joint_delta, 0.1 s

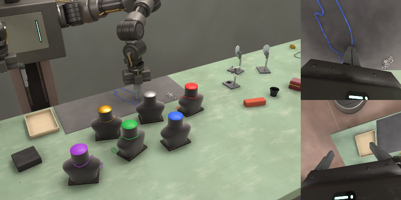R joints 143 3 -134 114 -34 35 -163, 449 -82 153, 0 0 -100, 0 100 0, 110. L joints 113 50 -123 104 -72 10 133, 501 397 12, 0 0 -100, 16 99 0, 0. Torso joints 643. Camera 1556 20 684, -79 32 -53, 40 92 -3

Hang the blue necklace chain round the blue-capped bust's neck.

R500501500501500499500500 L521501506501484510483499
